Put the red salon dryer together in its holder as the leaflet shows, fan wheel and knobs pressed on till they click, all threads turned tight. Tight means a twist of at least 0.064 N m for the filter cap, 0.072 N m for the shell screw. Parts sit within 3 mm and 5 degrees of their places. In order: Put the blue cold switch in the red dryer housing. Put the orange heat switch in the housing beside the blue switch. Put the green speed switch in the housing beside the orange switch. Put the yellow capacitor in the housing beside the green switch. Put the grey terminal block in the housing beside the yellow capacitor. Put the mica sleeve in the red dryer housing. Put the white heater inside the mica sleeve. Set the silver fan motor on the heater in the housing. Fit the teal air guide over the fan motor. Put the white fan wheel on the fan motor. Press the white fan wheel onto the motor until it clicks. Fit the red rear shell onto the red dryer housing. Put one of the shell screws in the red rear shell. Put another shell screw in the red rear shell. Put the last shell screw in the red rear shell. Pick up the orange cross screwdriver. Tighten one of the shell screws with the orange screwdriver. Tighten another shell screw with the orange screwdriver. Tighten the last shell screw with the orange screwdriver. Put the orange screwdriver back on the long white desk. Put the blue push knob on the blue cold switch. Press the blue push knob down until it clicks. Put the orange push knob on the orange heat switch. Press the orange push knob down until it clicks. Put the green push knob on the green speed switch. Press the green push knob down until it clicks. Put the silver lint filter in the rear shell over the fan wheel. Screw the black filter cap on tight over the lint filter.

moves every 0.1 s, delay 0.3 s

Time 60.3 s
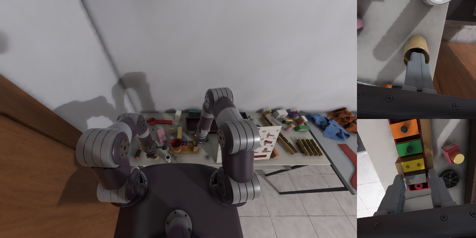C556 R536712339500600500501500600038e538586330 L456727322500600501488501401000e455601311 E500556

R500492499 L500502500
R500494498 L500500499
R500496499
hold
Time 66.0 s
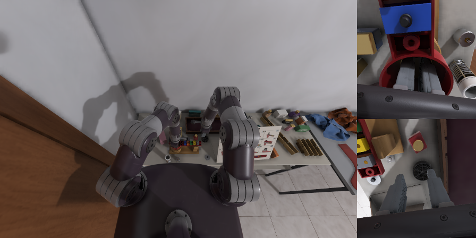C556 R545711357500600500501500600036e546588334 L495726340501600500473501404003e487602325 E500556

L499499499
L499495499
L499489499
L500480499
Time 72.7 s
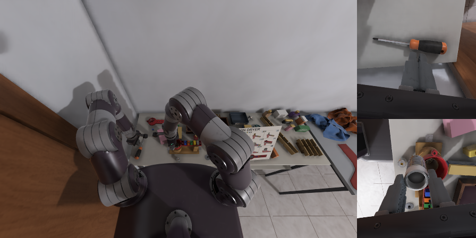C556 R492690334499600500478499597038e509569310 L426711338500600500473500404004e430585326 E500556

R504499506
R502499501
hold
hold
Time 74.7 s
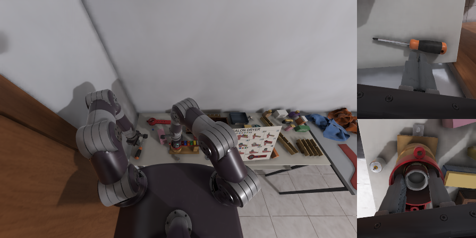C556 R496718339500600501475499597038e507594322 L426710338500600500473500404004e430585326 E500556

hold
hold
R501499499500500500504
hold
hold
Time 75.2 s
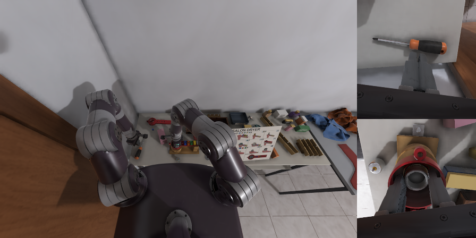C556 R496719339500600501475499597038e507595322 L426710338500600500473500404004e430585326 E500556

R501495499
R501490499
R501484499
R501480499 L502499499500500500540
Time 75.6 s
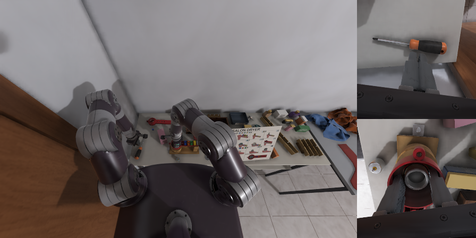C556 R496718339500600501475499597042e507594322 L426711338500600500473500404004e430585326 E500556

R500483499 L506499496500503500540
R501488499 L513500492500506500540
R502489500 L524501486500511500519
R505486500 L536502480500517500500
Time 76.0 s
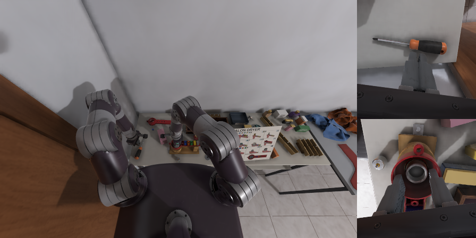C556 R496712339500600501475499597042e508588321 L427711338500600500472500404025e431585326 E500556

R516481501 L547502476500522500500
R529476504 L556503473500525500500
R543474507 L560504475500527500500
R552474508 L561504478500528500500
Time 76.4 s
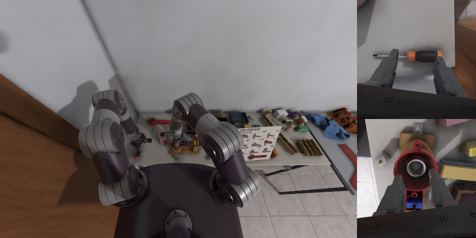C556 R497706339500600501475499597042e511582320 L439712331500600500453500412059e443585327 E500556

R555474509 L562505481500528499500
R555474509 L562505485500527499500
R552475508 L560504489500526499500
R549476507 L556503492500525498500
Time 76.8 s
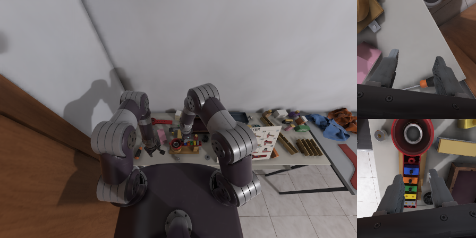C556 R516695342499600501475499597042e527570321 L465714321498600500421499438059e470588325 E500556

R540480506 L546503496499520498500
R531484505499500499500e513494497 L535502499499515499500e531503496
R521489504 L523501500500510499500
R513494502 L514501500500506499500
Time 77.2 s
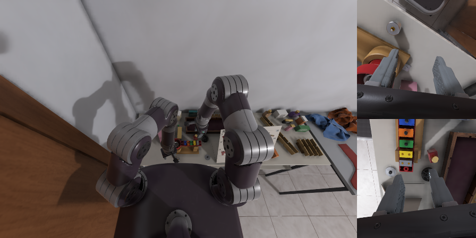C556 R537685346498600501475498597042e542562319 L490716317499600501404499472059e491590316 E500556

R505497500 L506500500500503499500
hold
hold
hold
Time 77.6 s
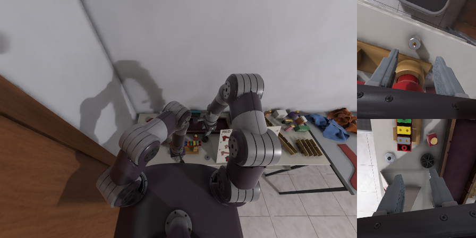C556 R546682348499600500475499597042e546561317 L499717316499600500401499485059e498591315 E500556

L500500499
hold
R499499499
R498498499
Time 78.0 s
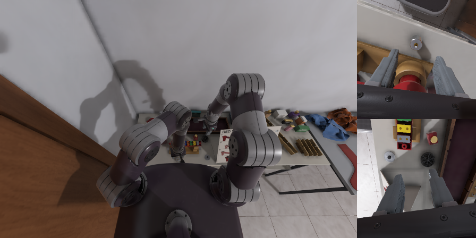C556 R546682348499600500475500597042e547562318 L499717317500600500401500486059e498591315 E500556

hold
hold
R499500499
hold
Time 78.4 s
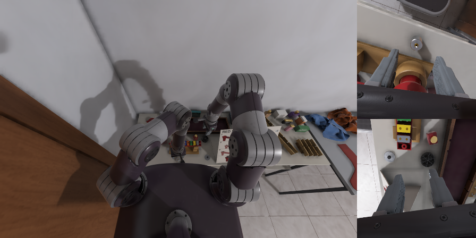C556 R545682348499600500475500597042e546561318 L500718316500600500401500486059e498591315 E500556

L499502500500500500477
L499507500501500500500
L499516500
L499526499
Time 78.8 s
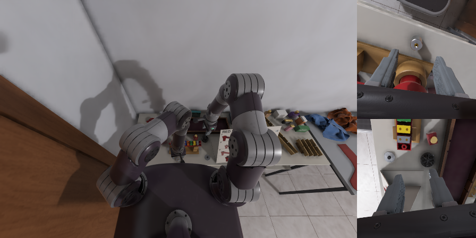C556 R545682348499600500475500597042e546562318 L499718317500600500401500486041e498592316 E500556

L499529499
L499526499501500499500
L499521500
L500517500
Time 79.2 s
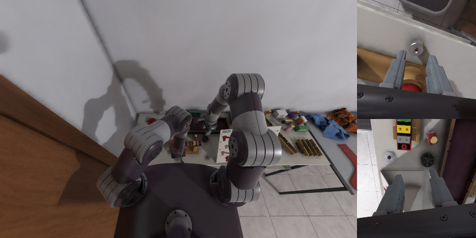C556 R545682348499600500475500597042e546561318 L499728317500600501401500486036e499602317 E500556

L500512499
L499508499
L499504499
hold
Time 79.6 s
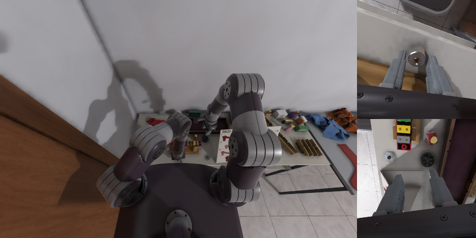C556 R545682348499600500475500597042e546561318 L500737317500600501401501486036e500610317 E500556

hold
L499500499500500500489
hold
hold
hold
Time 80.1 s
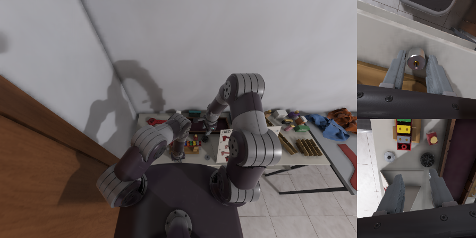C556 R545682348499600500475500597042e546561318 L499738317501600501401501486036e500612317 E500556

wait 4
L498500499
hold
hold
hold
L499494499
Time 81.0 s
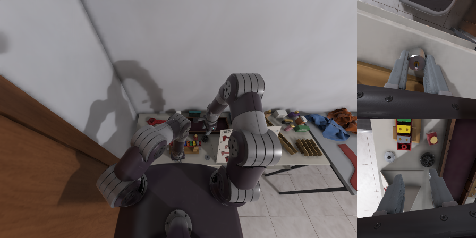C556 R545682348499600500475500597042e546561318 L499738317501600501401501486028e499612317 E500556

L499486499
L500473500
L500462500
L500453499
L499449501
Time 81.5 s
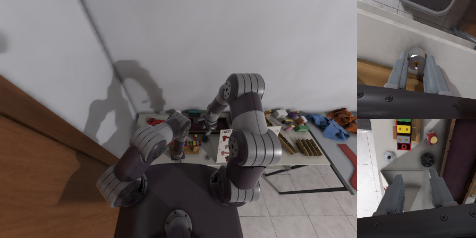C556 R545682348499600500475500597042e546561318 L499734317501600501401501486028e499605317 E500556

L498456507499501500500
L497468515499503500500
L495480527500505500500
L493491536500507501500
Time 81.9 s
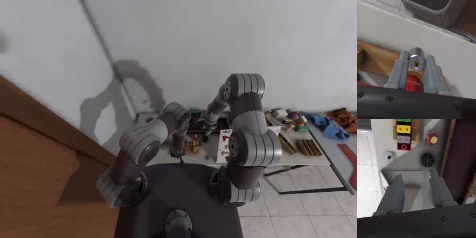C556 R545682348499600500475500597042e546562318 L499713318501600502401501486028e496585315 E500556

L493497537500507501500
L494499533500506500500e486505512
Re499500501 L496499524500505500500e487505506
L497499513501503500500e493503503
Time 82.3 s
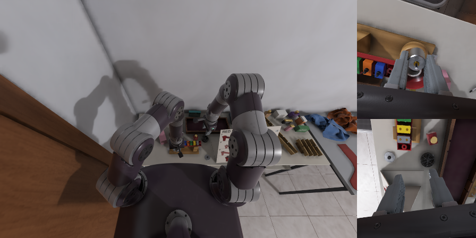C556 R545682348499600500475500597042e546562318 L497706330500600501400500494028e489581320 E500556

L498499505
L499500501
hold
hold
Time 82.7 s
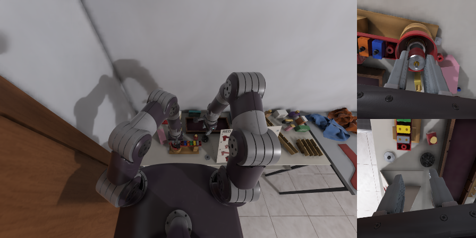C556 R545681348499600500475499597042e546561318 L495706339500600501400500500028e486582322 E500556

L500502499
L500505498
L500508499
L500509499
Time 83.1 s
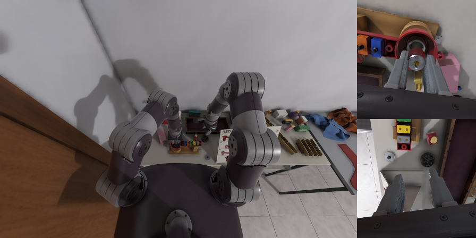C556 R545681348499600500475500597042e546561318 L495706340500600501400500500028e485583322 E500556

L500509499
L500508499
L499508499
L499509499
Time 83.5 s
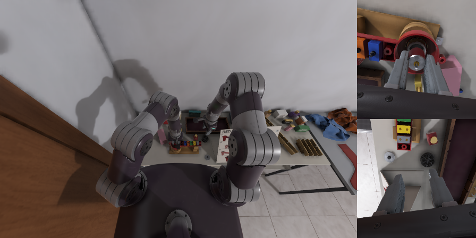C556 R545681348499600500475500597042e546561318 L496711340500600501400500500028e486587323 E500556

L499509499
L500509499
L500507499
L499506499
